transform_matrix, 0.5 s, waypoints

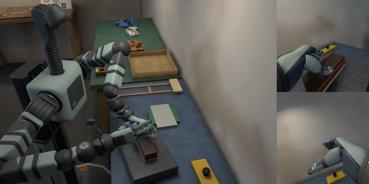R 504 -242 314, 36 92 -13, 87 -28 42, 81, tips 13 -10 103, 18 89 104, 3 90 105, -11 90 102. L 495 -131 119, 32 -57 -75, -95 -19 -25, 60, tips 17 -12 105, 18 -85 105, 3 -84 105, -12 -73 103. Base. Camera 663 -839 874, -21 80 -57, 97 23 -3
right matrix: -0.346 0.865 0.362 0.504 0.264 -0.281 0.923 -0.242 0.900 0.415 -0.131 0.314; gripper: 0.081; thumb: 0.013 -0.010 0.103; index: 0.018 0.089 0.104; middle: 0.003 0.090 0.105; ring: -0.011 0.090 0.102
left matrix: -0.001 -0.948 0.318 0.495 -0.795 -0.192 -0.575 -0.131 0.606 -0.253 -0.754 0.119; gripper: 0.060; thumb: 0.017 -0.012 0.105; index: 0.018 -0.085 0.105; middle: 0.003 -0.084 0.105; ring: -0.012 -0.073 0.103
base: 0.000 0.000 0.000

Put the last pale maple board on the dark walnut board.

right matrix: -0.348 0.865 0.362 0.504 0.264 -0.281 0.923 -0.241 0.900 0.417 -0.130 0.314
left matrix: -0.031 -0.958 0.284 0.514 -0.793 -0.149 -0.591 0.025 0.609 -0.243 -0.755 0.130; gripper: 0.078; thumb: 0.012 0.004 0.104; middle: 0.003 -0.085 0.105; ring: -0.011 -0.083 0.102
